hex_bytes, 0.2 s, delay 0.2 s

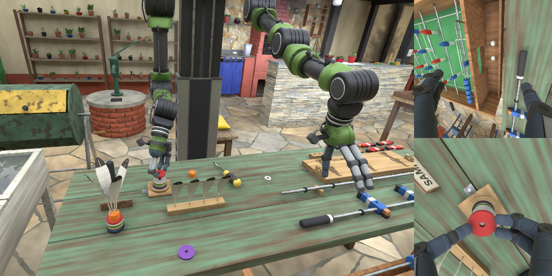R -145 498 735, 0 100 0, 22 0 98, 32, tips 0 -25 129, 12 25 130, -12 24 130. L 372 334 516, 19 91 -38, -10 40 91, 126, tips 0 75 145, 12 -74 147, -12 -74 147. Base. Camera 571, 2 42 91, 100 -6 0

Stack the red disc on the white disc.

7F8809840800800800DC7800800800800800800800800800800800800800800800000800800800800800800800800800800800800
